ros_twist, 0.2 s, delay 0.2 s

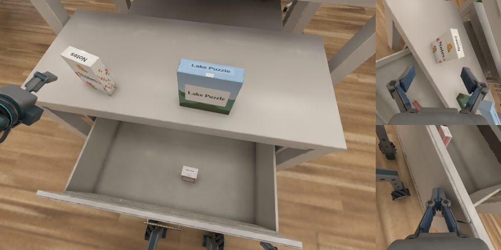R 309 -311 313, 52 60 -61, 85 -34 40, 0. L 599 434 735, 73 26 -63, 66 -50 56, 96. Base. Camera 400 11 1112, 41 7 -91, 17 -98 0

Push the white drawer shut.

right_twist: {linear: {x: 0.205, y: 0.002, z: -0.003}, angular: {x: 0.06, y: -0.02, z: -0.12}}
right_gripper: {position: 0.000}
left_twist: {linear: {x: -0.024, y: 0.001, z: 0.005}, angular: {x: -0.02, y: -0.05, z: -0.03}}
left_gripper: {position: 0.096}
cmd_vel: {linear: {x: 0.000, y: 0.000}, angular: {z: 0.00}}
